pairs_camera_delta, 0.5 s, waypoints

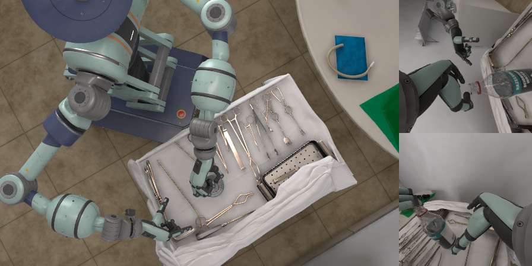R -71 265 1318, 59 -45 67, 65 76 -6, 72, tips 15 -12 123, 15 105 124, 6 44 75, -10 40 67. L 46 172 1263, 57 58 59, 66 -74 9, 15, tips 17 -26 107, 17 -67 108, 7 -44 74, -10 -41 66. Camera 1525, 0 -8 -100

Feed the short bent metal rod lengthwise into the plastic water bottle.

R: position x=+0 y=-58 z=+25 rotation rx=-6.6 ry=-1.0 rz=-10.5 grip=-26 thumb thumb_x=+0 thumb_y=+17 thumb_z=-1 index index_x=+0 index_y=-19 index_z=-4 middle middle_x=+0 middle_y=+0 middle_z=+0 ring ring_x=+0 ring_y=+0 ring_z=-1 | L: position x=+10 y=-25 z=+2 rotation rx=-2.7 ry=-15.1 rz=+1.9 grip=+15 thumb thumb_x=-2 thumb_y=+11 thumb_z=+2 index index_x=-2 index_y=-12 index_z=+2 middle middle_x=+0 middle_y=+0 middle_z=+0 ring ring_x=+0 ring_y=+0 ring_z=+0
